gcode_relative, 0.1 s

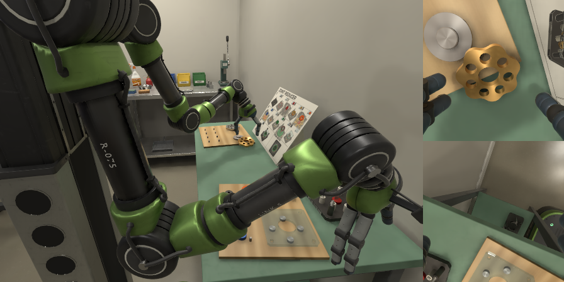R 515 -280 172, 17 -3 -98, -91 -38 -15, 126, tips 0 -75 146, 12 74 147, -12 74 147. L 533 511 74, 3 1 -100, 86 -51 2, 88, tips 0 52 145, 12 -56 147, -12 -51 147. Base. Camera 191 -540 515, 13 90 -41, 99 -16 -3

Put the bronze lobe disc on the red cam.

T2 G91 G1 X0.0 Y0.0 Z0.0 A0.0 B0.0 C0.0 S89.6
T2 M100 (index) 0.0 1.5 -0.2
